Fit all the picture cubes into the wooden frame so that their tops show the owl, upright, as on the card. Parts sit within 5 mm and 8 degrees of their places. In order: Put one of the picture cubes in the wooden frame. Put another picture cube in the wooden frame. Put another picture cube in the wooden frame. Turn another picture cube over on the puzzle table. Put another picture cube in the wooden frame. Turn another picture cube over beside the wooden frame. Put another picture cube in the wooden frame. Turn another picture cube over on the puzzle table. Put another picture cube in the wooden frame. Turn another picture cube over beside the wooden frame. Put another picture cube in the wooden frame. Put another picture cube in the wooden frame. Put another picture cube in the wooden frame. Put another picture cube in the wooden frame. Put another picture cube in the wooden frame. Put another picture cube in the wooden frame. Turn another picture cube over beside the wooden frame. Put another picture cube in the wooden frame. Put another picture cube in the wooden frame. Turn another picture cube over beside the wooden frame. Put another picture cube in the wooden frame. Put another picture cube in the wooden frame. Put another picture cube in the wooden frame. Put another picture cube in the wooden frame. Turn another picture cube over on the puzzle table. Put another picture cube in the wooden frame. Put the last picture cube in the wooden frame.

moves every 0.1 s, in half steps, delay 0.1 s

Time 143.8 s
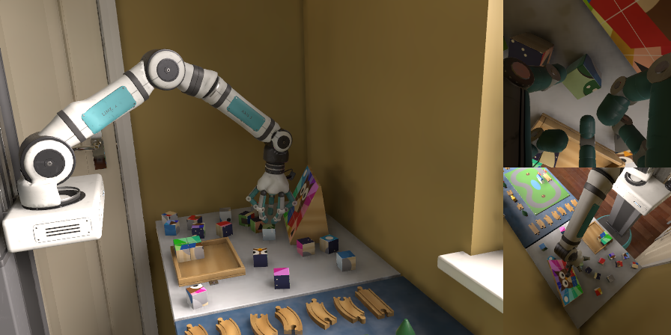C516 R504645597486599501493500400044t500453647i526492608m513517647r487518647l475492608e439525557

hold
R499490498500488500500
R499480498501474497500
R499478503499450496500
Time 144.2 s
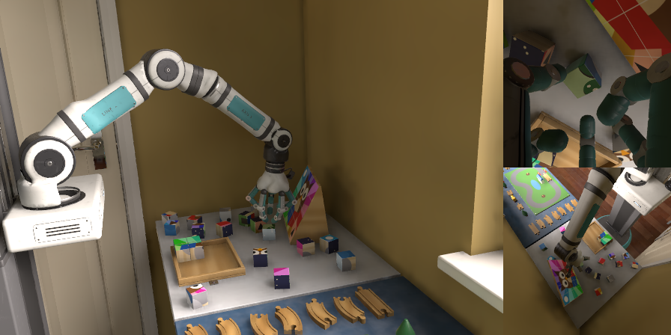C516 R504644597487599500502500400044t500453647i526492608m513517647r487518647l475492608e438524557

R501482504498426497500
R504490509496410498500
R504498514496406501500
R504504514494406502500
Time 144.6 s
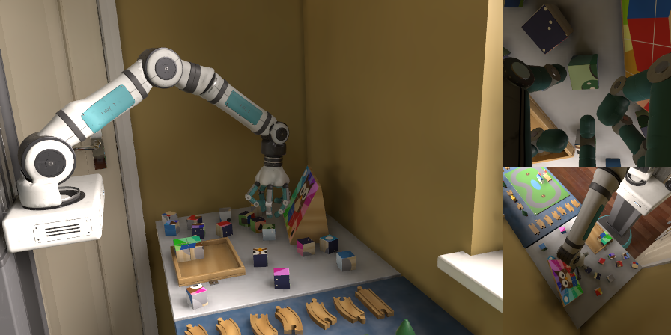C516 R505642599491599491559498419044t500453647i526492608m513517647r487518647l475492608e437524560

R503510512493406504500
R503510512493408507500
R502510511491414508500
R502508511493436507500
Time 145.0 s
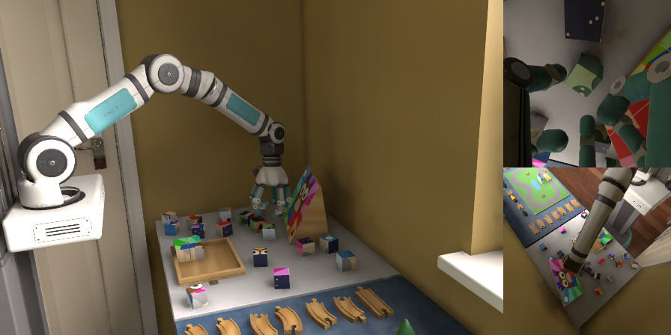C516 R506644602496598481596498474044t500453647i526492608m513517647r487518647l475492608e437528565

R503508508496460505500
R502504503498480501500
hold
hold
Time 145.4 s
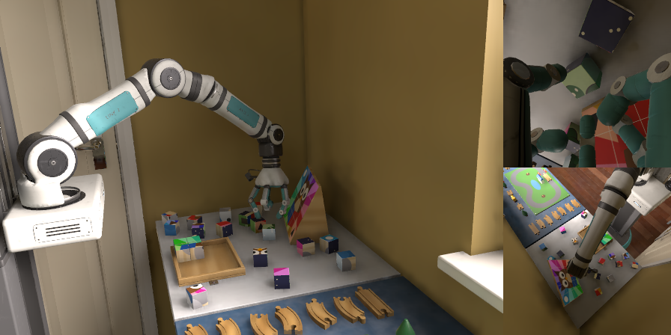C516 R507646603498597478600500493044t500453647i526492608m513517647r487518647l475492608e437530567

hold
R498508497
R497520495500500500500
R496532491
R495538489500498500500
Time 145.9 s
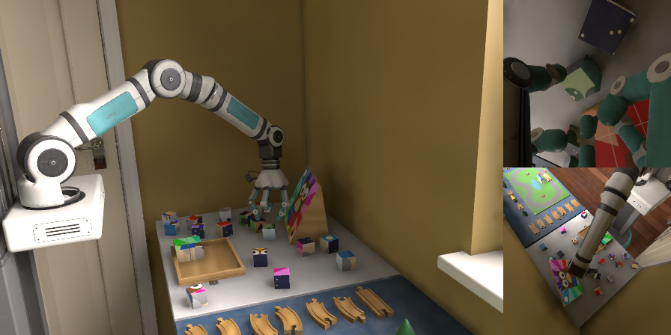C516 R506649603498597478600500493044t500453647i526492608m513517647r487518647l475492608e437532567

R496534491
R497524492
R498510494
hold
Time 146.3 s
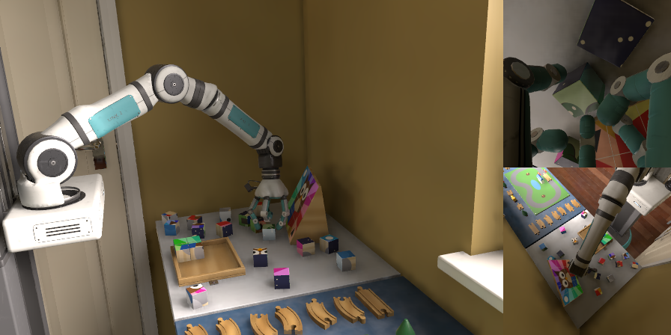C516 R506655601498597478600500493044t500453647i526492608m513517647r487518647l475492608e439535567

R499498498
hold
Rt500511500
Rt500514500
Rt500514500
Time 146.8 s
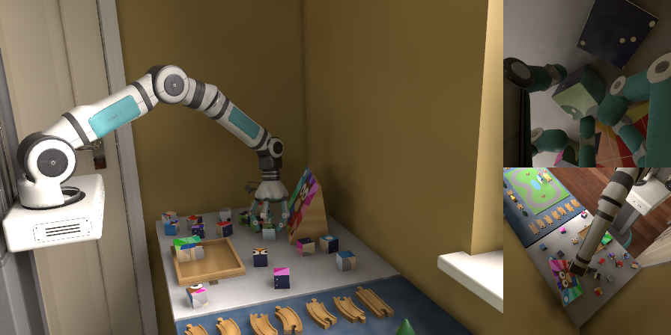C516 R506656601498597478600500493041t500458647i526492608m513517647r487518647l475492608e439535567

Rt500508500
Rt500509499m501500500r499500500
Rt500512498r499499500
Rt500514496m502498499r498497499
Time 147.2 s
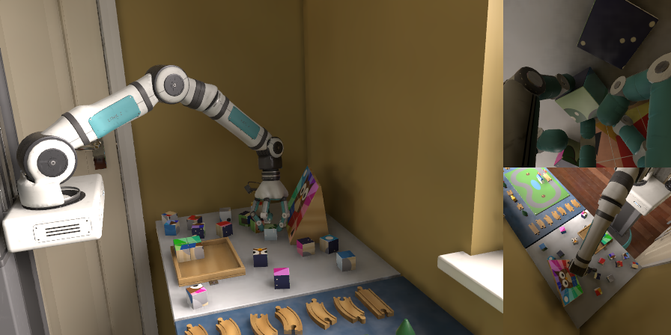C516 R506655601498597478600500493037t500467648i526492608m513520647r487520647l475492608e439535567

Rt500515495m502496498r498495499
Rt500514494m502493497r499492498
Rt500512493m501489497r499489497
hold
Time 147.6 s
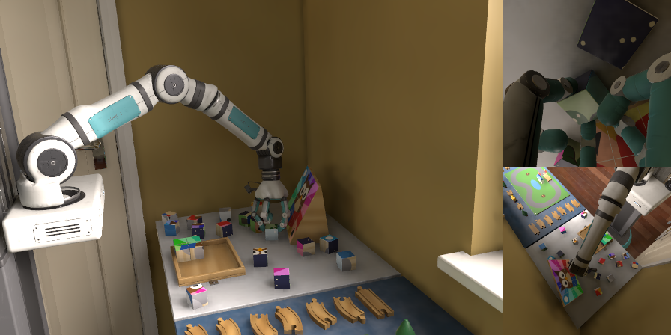C516 R506655601498597478600500493038t500471647i526492608m514522647r486521648l475492608e439535567

hold
R499480498
R497456495
R493420486501498502500
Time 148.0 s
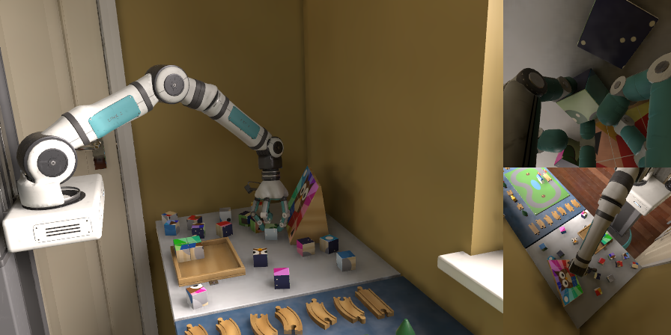C516 R506653601498597477600500493037t500469646i526492608m514520647r486520647l475492608e438532567

R489402469499490506500
R479420435495466515500
R467456407491440527500
R466480400493424536500
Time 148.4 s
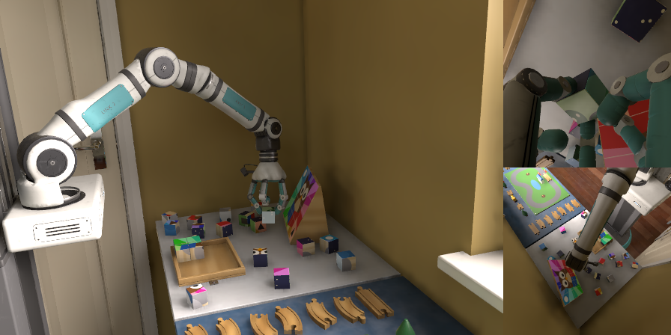C516 R503637591495597475599508511037t500469646i526492608m514520647r486520647l475492608e433519560

R469490408494418542500
R470494414496418545500
R470496414497418547500
R470496414500420548500
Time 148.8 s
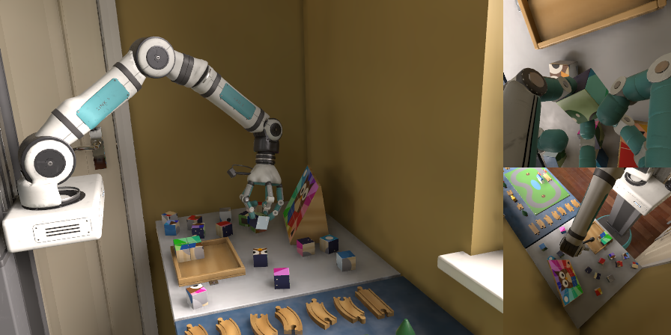C516 R496635572484592465570535562037t500469646i526492608m514520647r486520647l475492608e434516554

R470498414504422550500
R470500414505422552500
R469502415507424555500
R471502416511426557500
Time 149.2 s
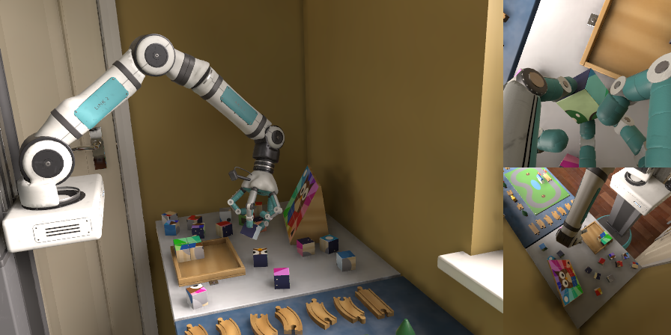C516 R490635554474586455509548587037t500469646i526492608m514520647r486520647l475492608e435515549

R470502414512428559500
R470504414515430559500
R469508413516432561500
R466518405518436560500
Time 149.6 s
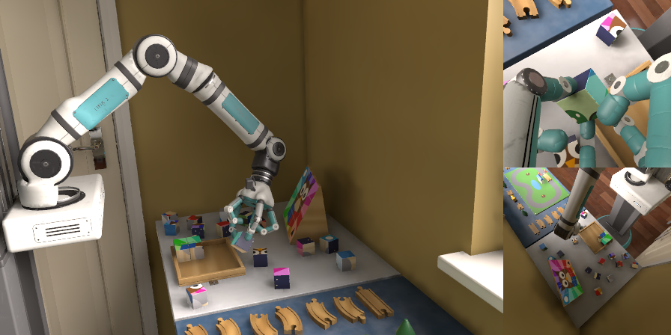C516 R484636536464577447446529579037t500469646i526492608m514520647r486520647l475492608e438516544

R465530403517446556500
R475560428512466537500
R486584461507484517500
R493574486501494504500
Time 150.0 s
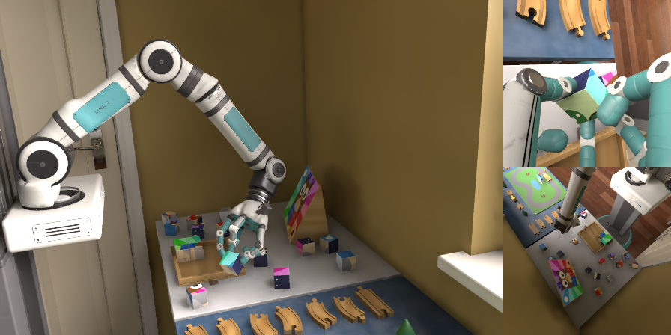C516 R478645518457569442419499558037t500469646i526492608m514520647r486520647l475492608e445523540

R498546497500498500500
R498524501
R497512499
R499504498
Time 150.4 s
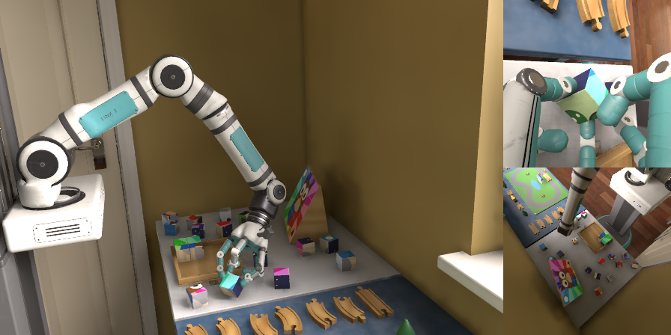C516 R477655518457569441418498557037t500469646i526492608m514520647r486520647l475492608e448528540

hold
hold
hold
Rt500486500m504502499r496503499
Rt500487500m505504499r495504499
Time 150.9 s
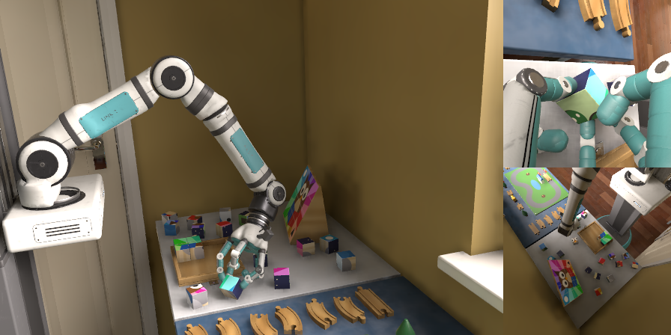C516 R478655518458569441418498557038t500467646i526492608m514520647r486520647l475492608e448528540

Rt500487499m505504499
Rt500489500m502502500r499502500
Rt500496500m499500501r501499500
Rm498499501r502498500
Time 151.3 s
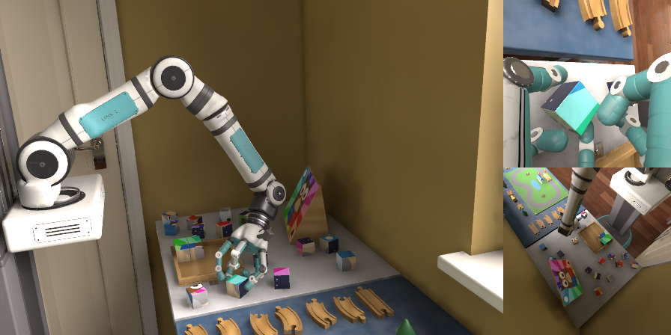C516 R478655518458569441418498557055t500452646i526492608m518523646r482523646l475492608e448528540

hold
Rm498499500
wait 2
R504484509
R509470518499504496500
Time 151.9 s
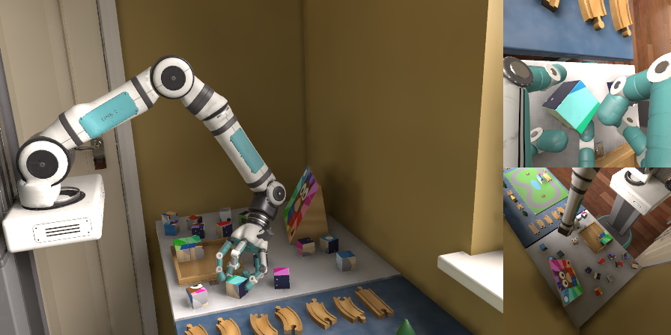C516 R478654518458569441418498557051t500453646i526492608m515522647r484521646l475492608e447528541

R508468516500522474500
R502474506502542451500
R498480497504558440500
R498484494507568438500
